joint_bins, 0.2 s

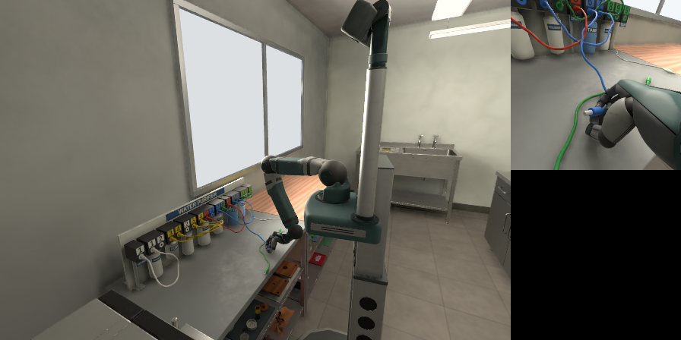R joints 23 85 127 -81 49, 398 -105 3, 49 29 -82, 50 -87 0, 0, tips 17 36 106, 19 59 107, 7 44 73. Torso joints 794. Base. Camera -6 1002 768, 37 -90 -25, -93 -37 -4

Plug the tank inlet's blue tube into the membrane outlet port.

118 115 128 149 112 0 128 128 128 128 128 128 128 128 128 128 128 128 128
